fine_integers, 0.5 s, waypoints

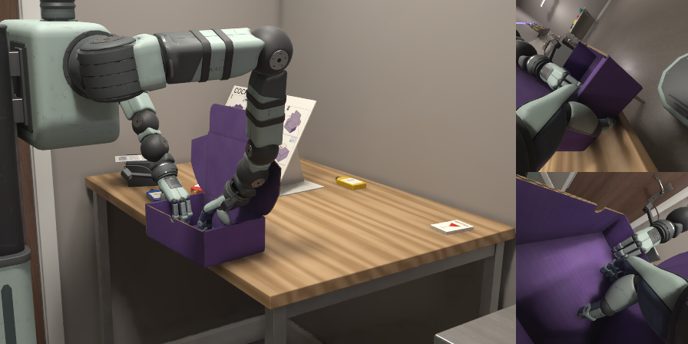R 374 -33 775, 4 4 -100, -31 95 3, 71, tips 12 -2 105, 18 81 105, 4 81 106, -11 81 102. L 332 100 775, 1 -6 -100, -6 100 -6, 7, tips 13 -27 104, 17 -46 105, 4 -46 104, -10 -48 102. Base. Camera -357 -1296 1307, 54 81 -25, 83 -55 1
37413,-3343,77497,-4775,30566,533,7079,1243,-233,10452,1763,8104,10493,379,8108,10567,-1081,8145,10239,33236,10026,77470,-996,31330,-947,656,1274,-2669,10435,1711,-4574,10476,374,-4596,10421,-1008,-4804,10170,0,0,0

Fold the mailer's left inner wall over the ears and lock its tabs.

37504,-3384,77356,-4751,30579,530,6835,1319,9,10496,1739,8068,10560,323,8075,10582,-1073,8069,10165,33273,10455,79734,-1029,31362,-845,2060,1267,-1943,10421,1713,-5565,10476,369,-5642,10467,-1009,-5699,10170,2,43,4
